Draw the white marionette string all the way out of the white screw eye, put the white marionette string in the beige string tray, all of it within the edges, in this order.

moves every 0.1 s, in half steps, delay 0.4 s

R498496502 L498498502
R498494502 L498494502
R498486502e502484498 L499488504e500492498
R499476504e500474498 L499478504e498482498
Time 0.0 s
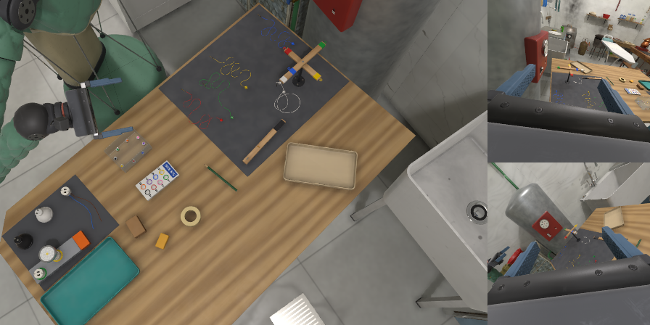C573 R427732360596512526519543411110e283811336 L491735523559511420419503441110e448831640

R497464505e500462498 L499466504e497470496
R496456503e502456498 L498456502e501462496
R498446502e503446495 L498448502e505454495
R498444502e503442493 L498444502e507450494
R499444504e501442494 L498446502e507452496
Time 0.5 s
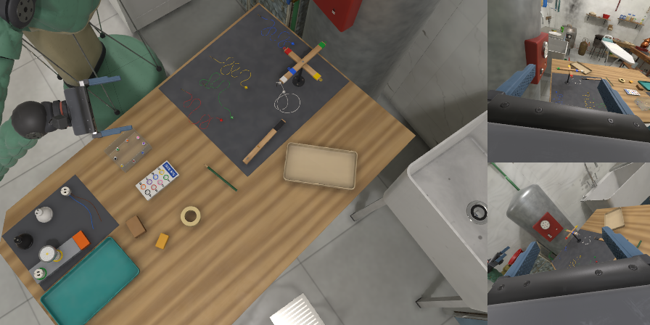C573 R427728360596512526519543412110e283807336 L491731523559511420419503441110e448827640

R498450502e501448496 L499450504e504456497
R498454502e502452498 L499454504e502460498
R498456502e500454498 L498456502e499462496
R499456504e500454498 L498456502e499462496
R499452504e502452498 L496454503e499460496
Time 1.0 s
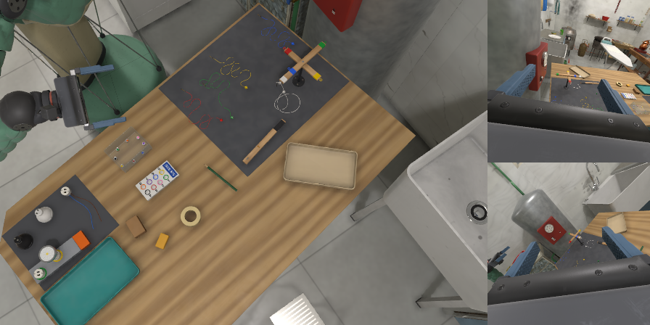C573 R427716360596512526518543412110e283796335 L491719523559511420419503441110e449816640

R497452505e502450498 L497454505e500458498
R496452503e499450496 L499454504e502458498
R498456502e502452498 L499456504e502460498
R498454502e502452498 L498456502e501460496
R498454502e502452498 L498456502e499460496
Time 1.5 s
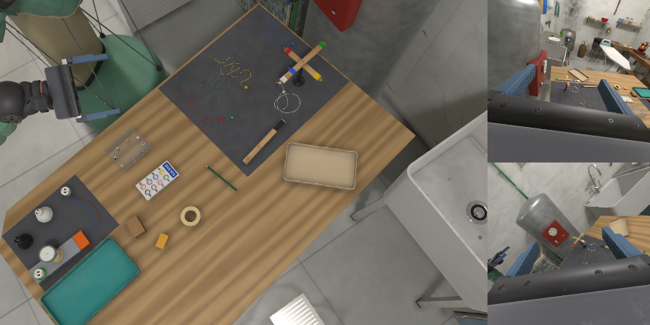C573 R427704360596512526518543412110e283783335 L491706523559511420419503441110e449802640

R499454504e500452498 L498454502e499460496
R499454504e500450498 L499454504e499460496
R497450505e501448496 L499452504e501458496
R496452503e501450496 L499454504e502458498
R498456502e502454498 L496458503e500462498
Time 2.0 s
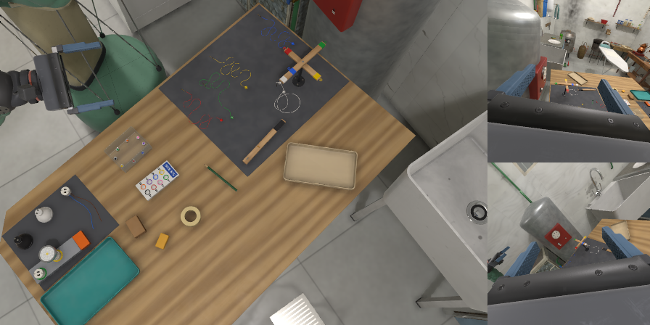C573 R427693360596512526518543412110e283774335 L491696523559511420419503441110e449793640

R498458502e500454498 L496458503e497462496
R499462504e498458502 L499462504e493466497
R497470505e498466502 L499472504e491474498
R497482505 L499484504e495488497
Le501498496
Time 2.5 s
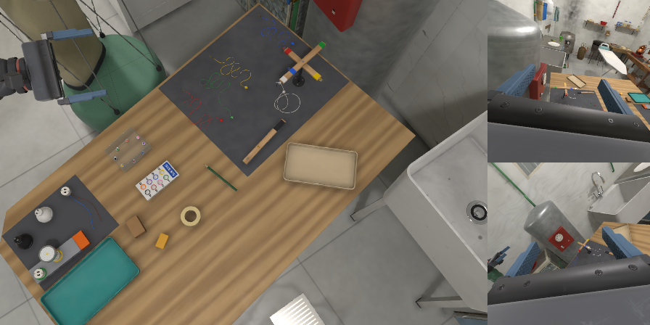C573 R427682360596512526519543412110e283762335 L491685523559511420419503441110e449782640

hold
L498496502
hold
hold
R511508506498498500500
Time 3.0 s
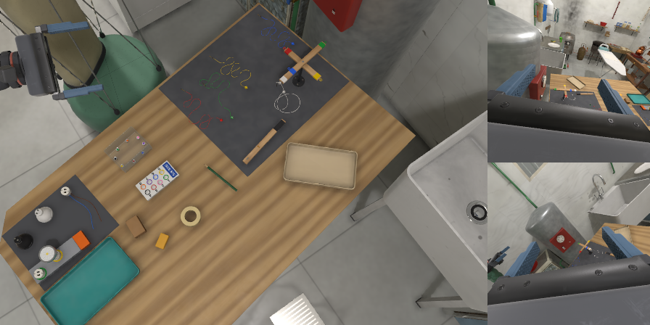C573 R427678360596512526518543412110e283757336 L491681523559511420419503441110e447776640

R526526509498496502493
R545550511499492504500
R558564513497490505488
R568574515497488505500
R568576515497488505495
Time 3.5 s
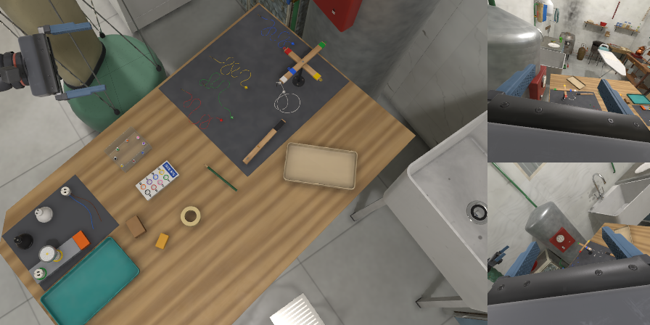C573 R429680360595513527519542411110e283756336 L491680523559511420419503441110e447776640

R569578517497488505500
R567578519495490505495
R566578521495490505500
R566580521497490505495
R564580524497490505500
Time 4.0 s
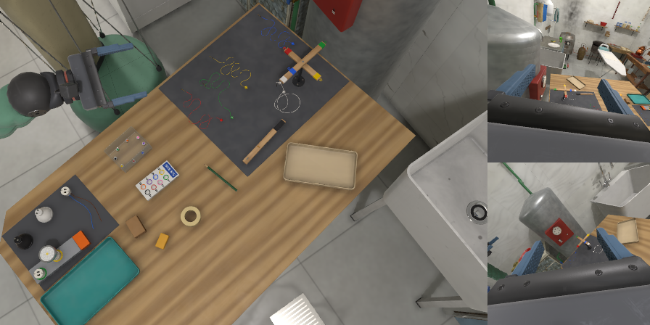C573 R448700363591518537527542413093e288752332 L491681523559511420419503441110e448776640

R564582526495490505495
R562578526489492508500
R561584530486494511494e579542508
R559582531482494512500
R559584531478496513494
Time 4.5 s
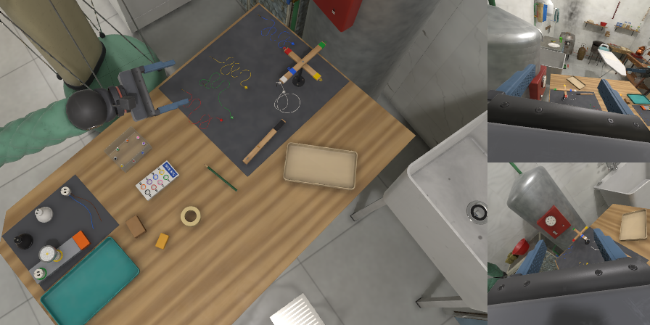C573 R465722368587523544533540414078e300754331 L491681523559511420419503441110e448776640

R559584531478496511500
R557584531480496510495
R556584534480496512500
R556584534480496512494
R556584534480496512500
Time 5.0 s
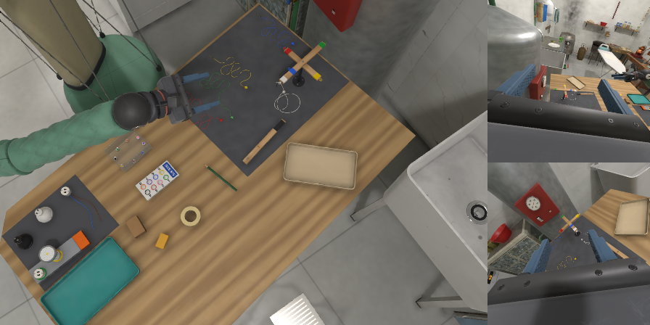C573 R480743375582538544534530411066e315761332 L491680523559511420419503441110e448776640

R555582532480496512493
R556584534476496513500
R556586534474496513494
R555584532476496513500
R555584532480496512500
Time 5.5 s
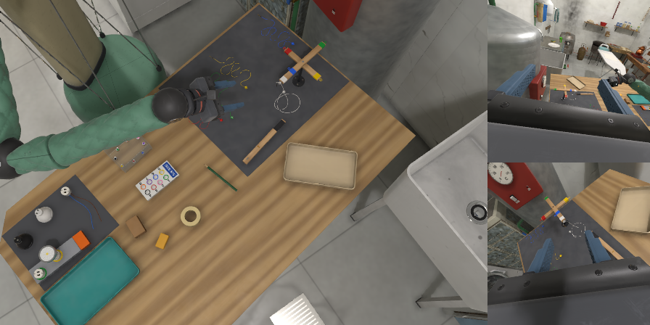C573 R497769384574555539536516408048e337771339 L491681523559511420419503441110e448776640

R557582531486496509500
R560580533491496506494
R557576531495498505500
R554566526495498505500
R543552520495498505500
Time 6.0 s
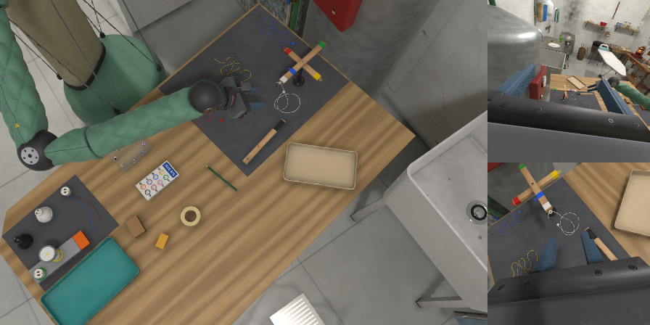C573 R513792392566569530539503408042e355777347 L491681524559511420419503441110e448776640

R528536515495498503500
R514516507
R502502502500500500497
R498496498500500500497
hold
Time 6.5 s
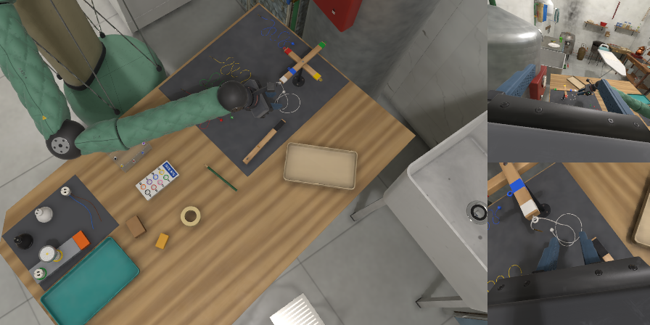C573 R525808398562573529541501409036e367782356 L491681524559511420419503441110e448775640

hold
hold
hold
hold
hold
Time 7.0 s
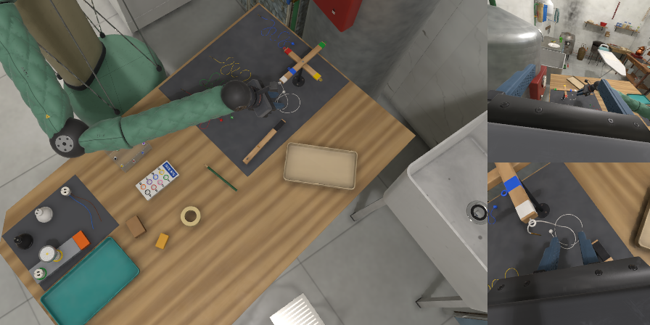C573 R527810399562573528541500409033e370782357 L491681524559511420419503441110e448776640

R495494497
R493494497
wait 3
R512508508
R524520516
R533530522
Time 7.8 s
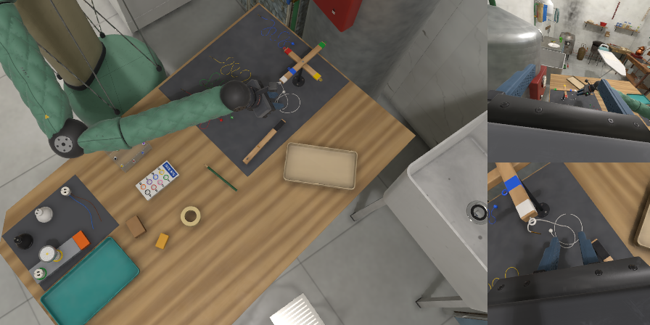C573 R526809399562573528541500409033e369782357 L491681524559511420419503441110e448776640

R537534521500500498500
R533532520
R526524517
R512510508
hold
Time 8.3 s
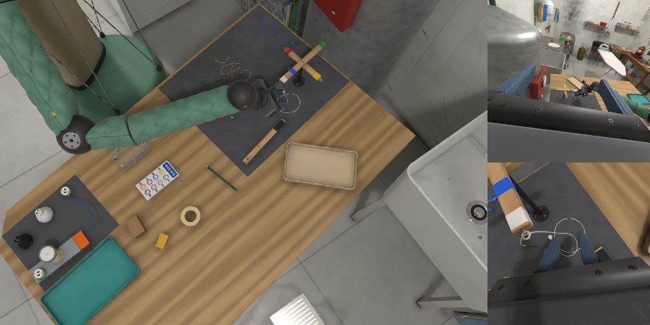C573 R532814402562573528542500409033e373784360 L491681524559511420419503441110e448776640

hold
R498496498500500500467
hold
hold
R498498500
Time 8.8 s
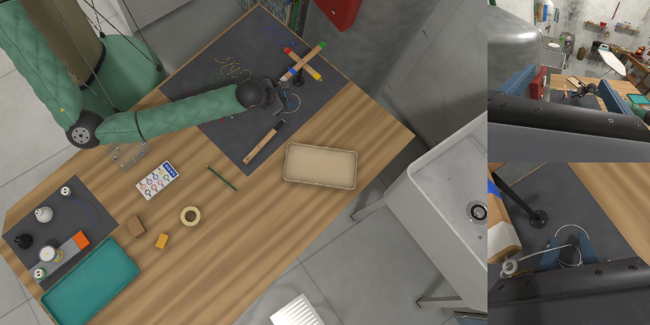C573 R537819405562573528542500409033e378786365 L491681524559511420419503441110e448775640

hold
hold
hold
hold
R498496498
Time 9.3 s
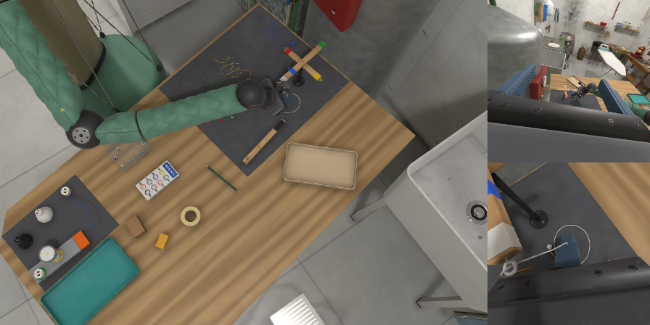C573 R537819405562573528542500409000e378786365 L491681524559511420419503441110e448776640

hold
hold
hold
hold
hold
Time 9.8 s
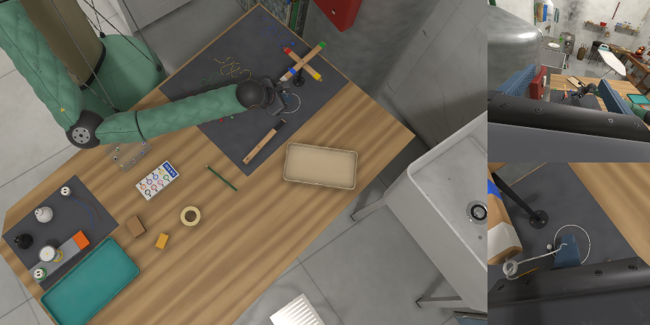C573 R537819405562573528542500409000e378786365 L491681524559511420419503441110e448776640

R497496496
R498492480
R498488460
R497484444
R497484435502500500500
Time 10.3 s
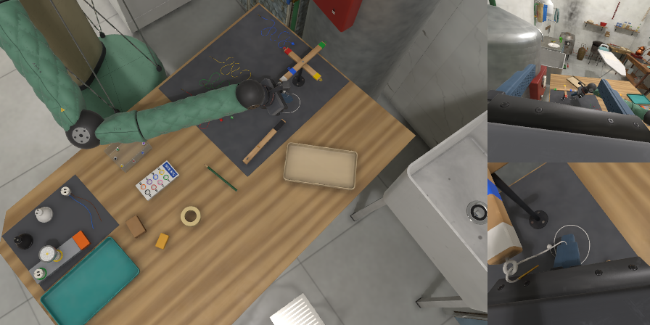C573 R537819405562573528542500409000e378785365 L491681524559511420419503441110e448776640

R498482431
R497482433
R497484444
R498488451500502500500
R498490472
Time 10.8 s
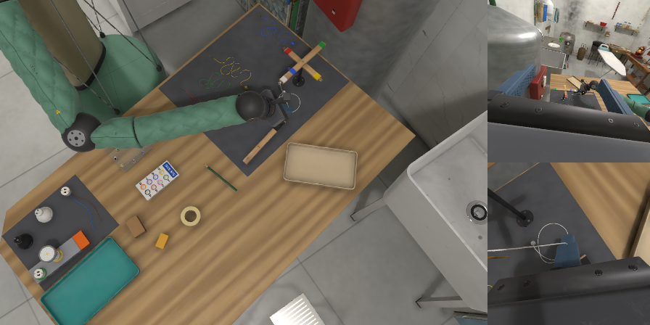C573 R537816390562573529542500409000e377781361 L491681524559511420419503441110e448776640

hold
hold
hold
hold
hold
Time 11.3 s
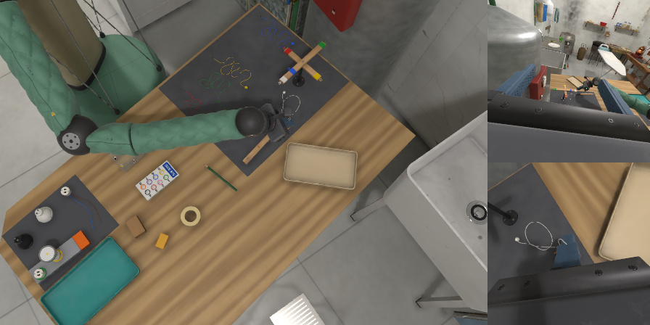C573 R537814381562573528541500409000e376779358 L491681524559511420419503441110e448775640

R498498502
hold
hold
hold
hold
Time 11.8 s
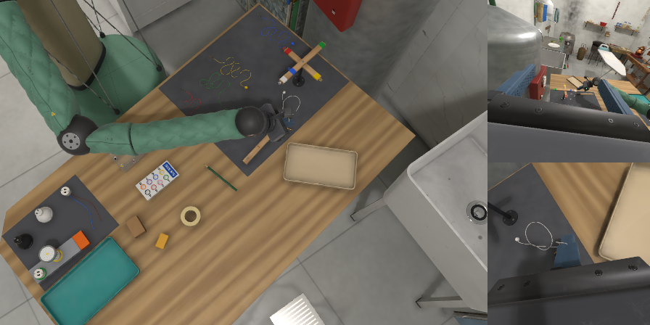C573 R537814381562573528541500409000e376779358 L491681524559511420419503441110e448775640

hold
hold
hold
hold
R498494500
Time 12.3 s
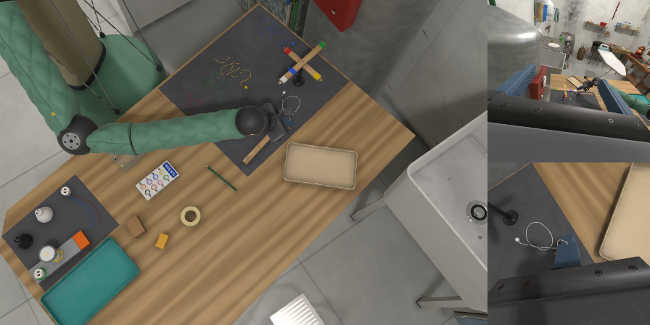C573 R537814381562573528541500409000e376779358 L491681524559511420419503441110e448775640

R499476504500502500500
R498454509500508500500e513496505
R495426513500512500500e512490500
R492406520500516500500e513484495
R494392520500518500500
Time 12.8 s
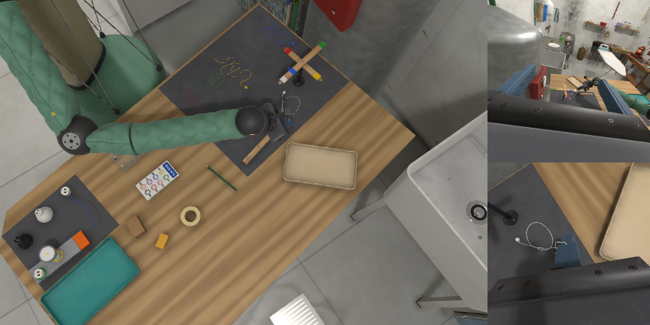C573 R537814381562573528541500409000e376779358 L491681524559511420419503441110e448775640

R494388522500518500500
R494386522500518500500
R492392522500518502500
R494390520500520502500
R493388518500522500500
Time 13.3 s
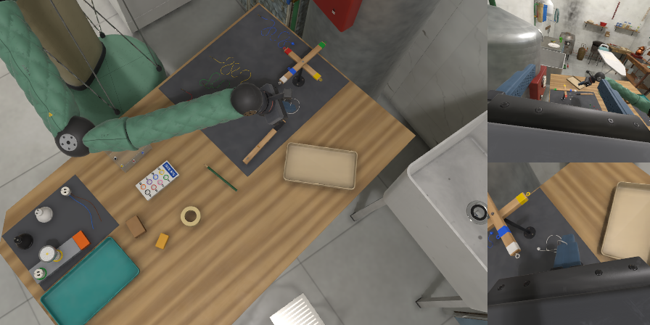C573 R536792386565573520528500404000e377775355 L491680524559511420419503441110e448775640

R495386513500522500500
R494384509500522502500
R494386501500520502500
R496388491500520500500
R499388474500522500500e544456507
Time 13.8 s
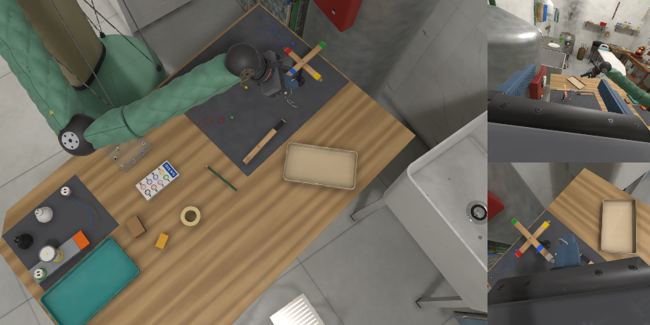C573 R535763391568573507510500401000e383767353 L491681524559511420419503441110e448776640

R500394459500524500500
R505412436498524500500
R509426414498524502500
R513448402500520502500
R515462393500516500500
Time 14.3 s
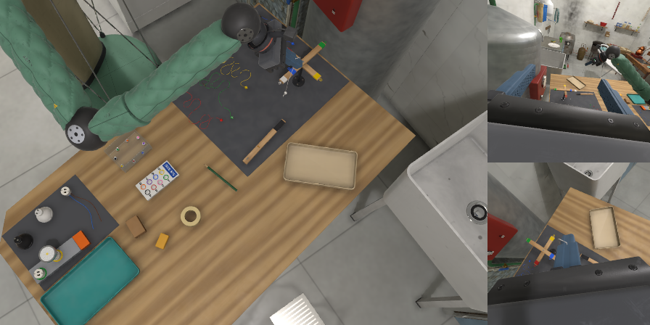C573 R535734388567574494491501400000e393755353 L491681524559511420419503441110e448775640

R515474393500514498500
R514478399500512498500
R511484422500510500500
R508488447
R503492475
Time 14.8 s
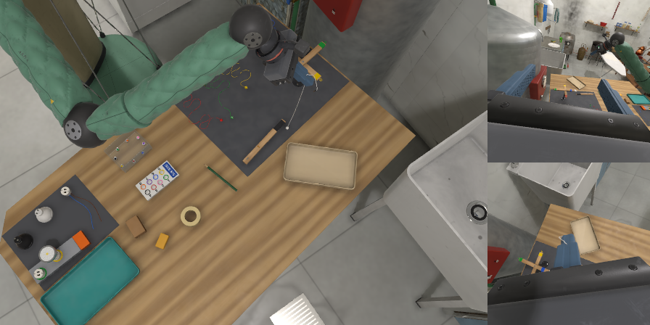C573 R539720364564575482473500404000e397743351 L491681524559511420419503441110e448775640

R498494492498502498500
hold
R496498501500500500500
hold
hold
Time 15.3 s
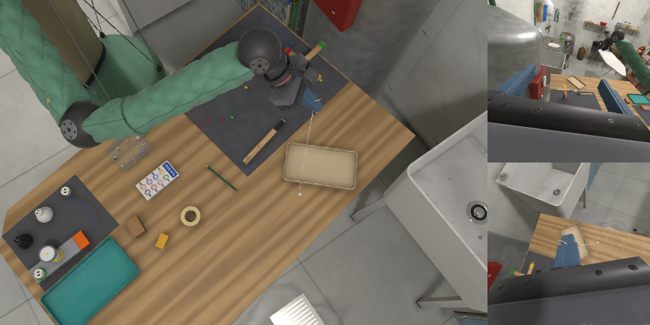C573 R542717349563575478467500405000e397738349 L491681524559511420419503441110e448775640

hold
hold
hold
hold
hold
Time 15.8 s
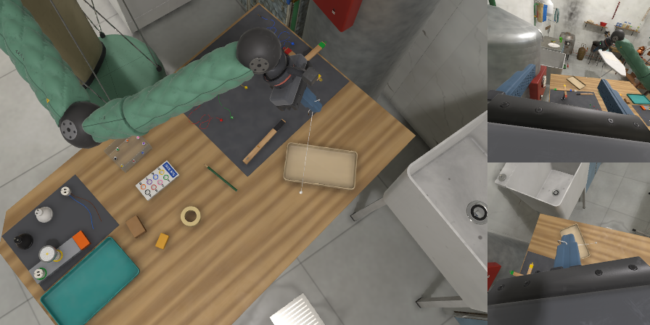C573 R542717349563575478467500406000e397738349 L491681524559511420419503441110e448775640

hold
hold
hold
hold
hold
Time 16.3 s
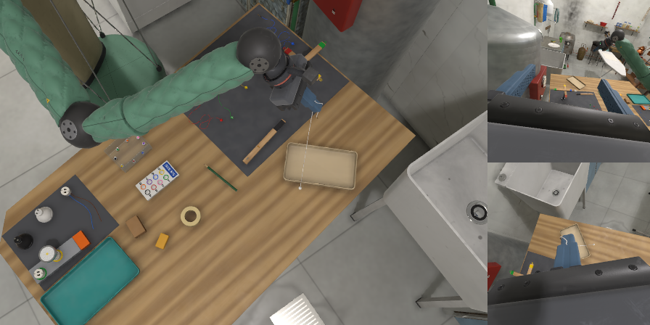C573 R542717349563575478467500406000e397738349 L491681524559511420419503441110e448775640

hold
hold
hold
hold
hold
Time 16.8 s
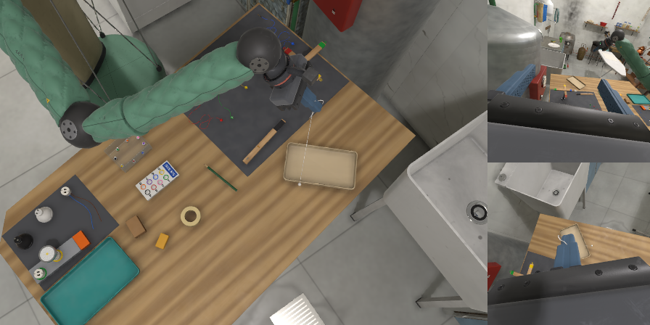C573 R542717349563575478467500406000e397738349 L491681524559511420419503441110e448775640

hold
hold
hold
hold
hold
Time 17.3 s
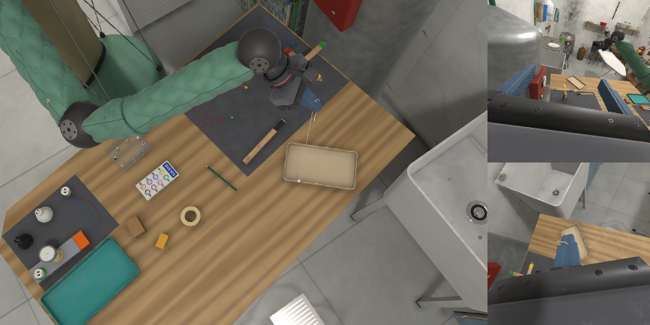C573 R542717349563575478467500406000e397738349 L491681524559511420419503441110e448775640

hold
hold
hold
hold
hold
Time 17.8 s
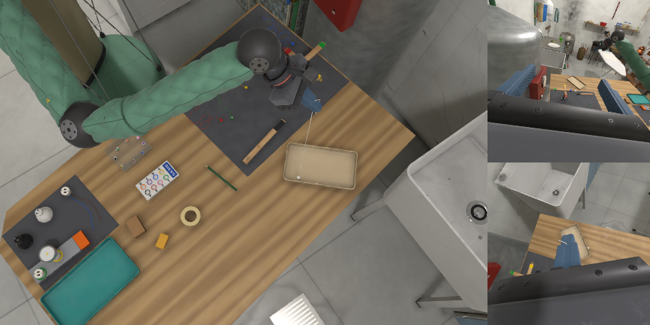C573 R542717349563575478467500406000e397738349 L491681524559511420419503441110e448775640

hold
hold
hold
hold
hold
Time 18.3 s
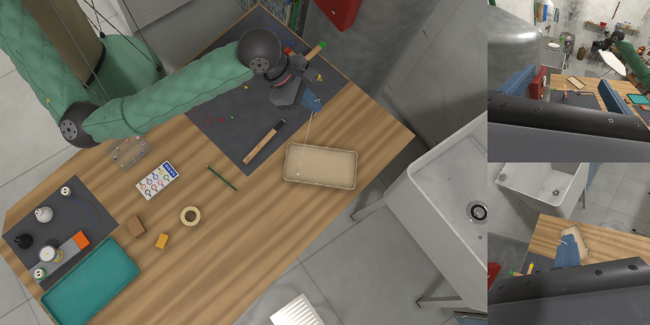C573 R542717349563575478467500406000e397738349 L491681524559511420419503441110e448775640

hold
hold
hold
hold
hold
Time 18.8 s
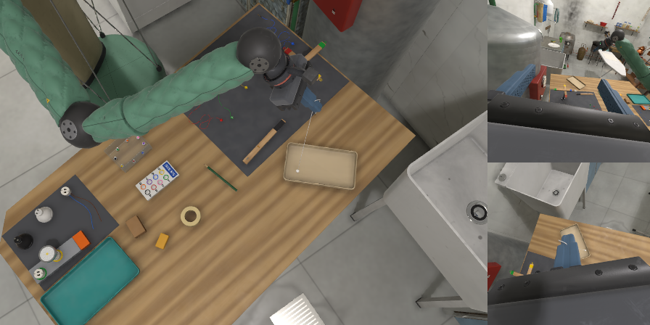C573 R542717349563575478467500406000e397738349 L491681524559511420419503441110e448775640

hold
hold
hold
hold
hold
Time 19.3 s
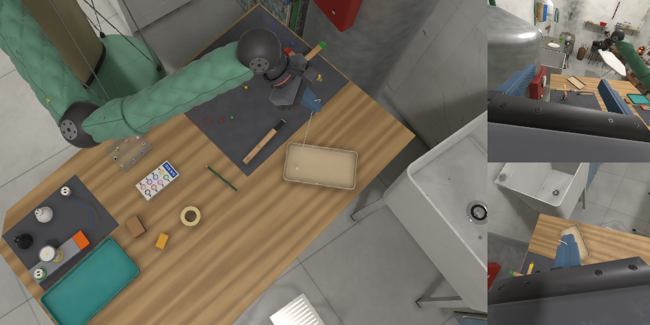C573 R542717349563575478467500406000e397738349 L491681524559511420419503441110e448775640

hold
hold
hold
hold
hold
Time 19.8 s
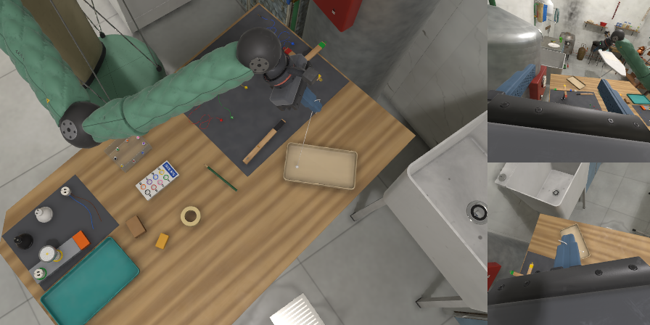C573 R542717349563575478467500406000e397738349 L491681524559511420419503441110e448775640

hold
R512512500
R529530500
R549554500e541520539
R561568500
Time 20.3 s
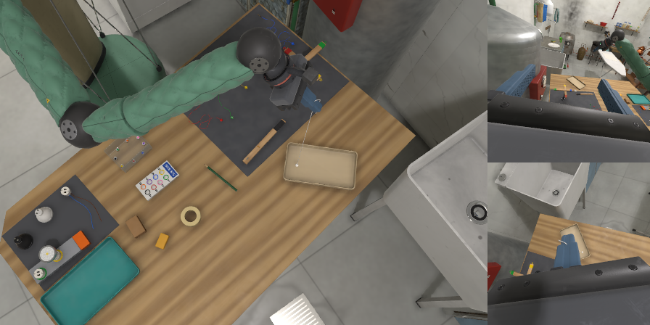C573 R542717349563575478467500406000e397738349 L491681524559511420419503441110e448775640

R569578500
R569578500
R569580500
R565582497500502498500
R546586485
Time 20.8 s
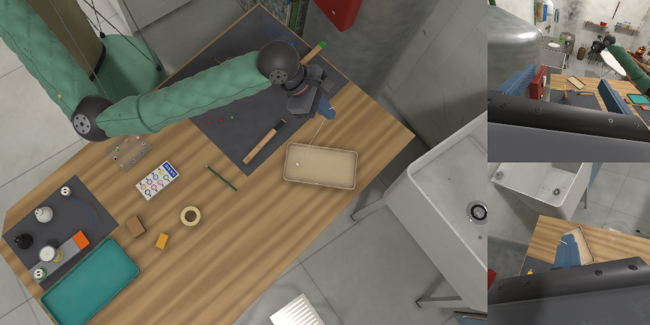C573 R555732349563575478467500406000e405741357 L491681524559511420419503441110e448775640

R525596472
R503604465
R487606468
R476606480
R471604498e485554515
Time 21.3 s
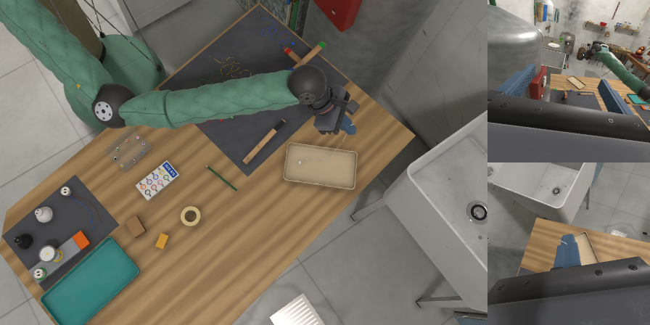C573 R570753347563575478466500406000e412744365 L491681524559511420419503441110e448775640

R469604506e483558518
R469604510
R469608508
R471602506
R472588504
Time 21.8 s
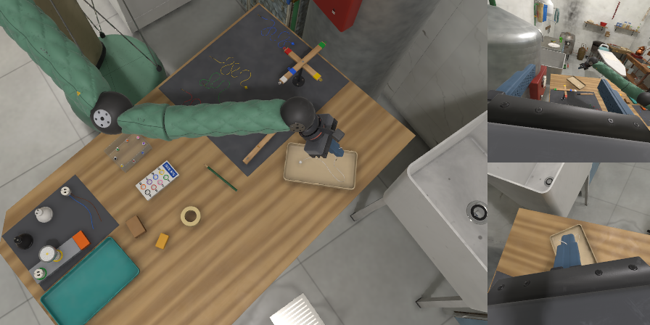C573 R566782343563575478466500406000e407756366 L491680524559511420419503441110e447775641

R475576505
R479560506
R482546504
R484540503
R486532503
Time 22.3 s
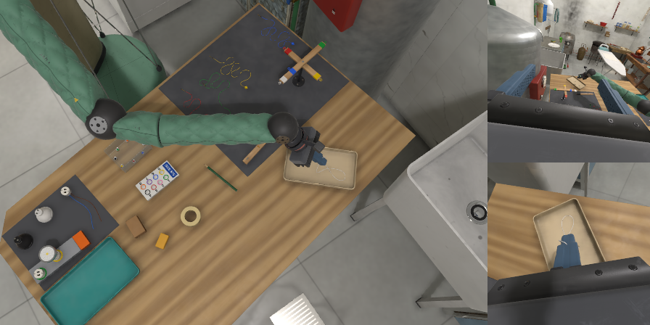C573 R558810345563574477466500406000e397771367 L491681524559511420419503441110e448775640

R490518502
hold
hold
hold
hold
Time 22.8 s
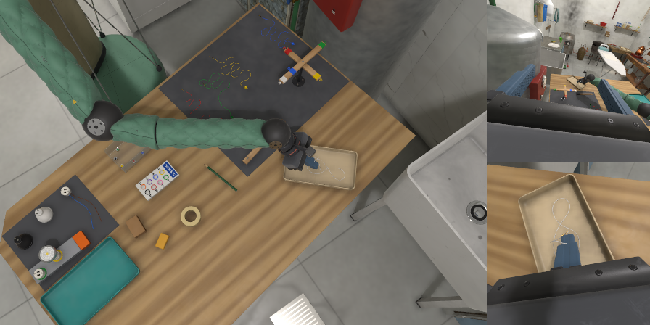C573 R555821346563574477466500406000e394775368 L491681524559511420419503441110e448775640

hold
hold
R498498498500500500530
hold
hold
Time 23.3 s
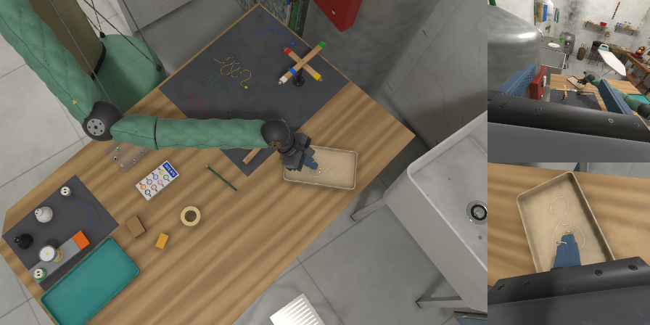C573 R555820345563574477466500406000e394775368 L491681524559511420419503441110e448775640

R496496501
hold
hold
R496494501500500500504
R485480505
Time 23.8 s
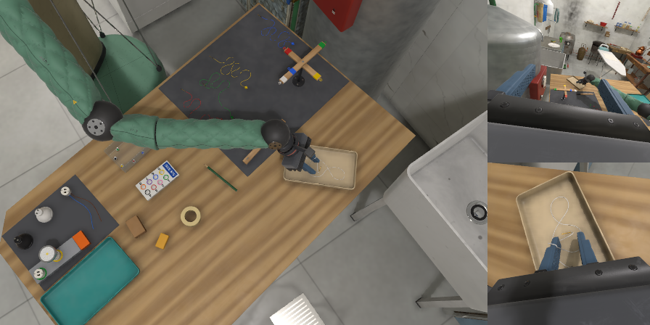C573 R555821345563574477466500406030e394775368 L491681524559511420419503441110e448775640

R471464510500500500505
R462450512
R456440513502500500515
R456430513
R456420513500500500515
